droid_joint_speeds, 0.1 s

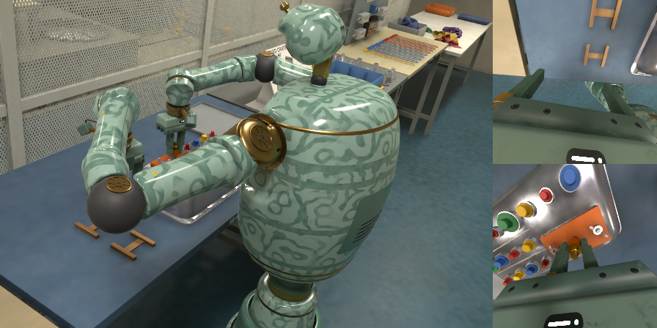R joints 96 3 -98 81 -118 99 -125, 456 42 142, 0 0 -100, 13 99 0, 24. L joints 136 94 -121 136 136 -122 85, 294 383 211, 0 0 -100, 0 -100 0, 110. Torso joints 368. Base. Camera -458 963 839, 50 -72 -48, -76 -63 15

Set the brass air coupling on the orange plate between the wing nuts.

[-0.04, 0.00, -0.02, -0.02, -0.02, -0.04, 0.00, 0.86, 0.00, -0.01, 0.00, 0.00, 0.00, 0.00, 0.00, 0.00, 0.000, 0.000, 0.000, 0.00]
